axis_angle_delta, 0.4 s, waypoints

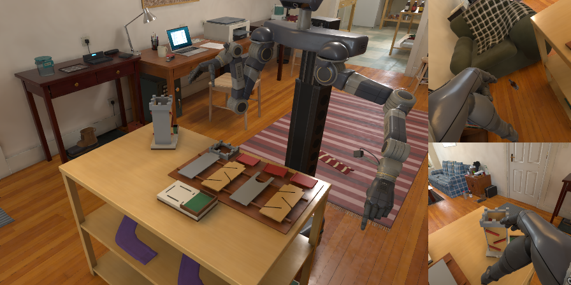R 438 -242 321, 58 36 -73, 64 -76 13, 96, tips 15 -12 123, 21 106 124, 4 106 125, -13 107 122, -28 104 102. L 405 646 97, 7 -8 -99, -91 -42 -3, 72, tips 15 12 123, 15 -106 124, 6 -44 75, -10 -40 66, -21 -39 60. Base. Camera 1285 977 839, -52 -69 -50, -80 60 0

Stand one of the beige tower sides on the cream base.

right position: 0.0 0.0 0.0
left position: 5.8 -12.9 0.3; rotation: 0.35 -0.16 -0.92 25.8; gripper: 7.2; thumb: 0.1 0.0 -0.1; index: 0.0 0.0 0.0; middle: 0.0 0.0 0.1; ring: 0.0 0.0 0.1; little: 0.0 0.0 0.0
base: 0.0 0.0 0.0
